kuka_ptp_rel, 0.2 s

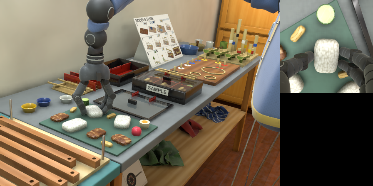R joints 102 10 -115 99 -66 8 -49, 711 87 32, 0 0 -100, -68 -73 0, 52, tips 0 -38 177, 15 36 178, -15 37 178. Torso joints 658. Camera 197 1079 520, 30 -89 -35, -93 -35 8

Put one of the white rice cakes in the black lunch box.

GRIP(45.8)
SET_thumb({thumb_x 0.0, thumb_y -2.5, thumb_z -1.0})
SET_index({index_x 0.0, index_y -2.5, index_z 0.0})
SET_middle({middle_x 0.0, middle_y -2.5, middle_z 0.0})
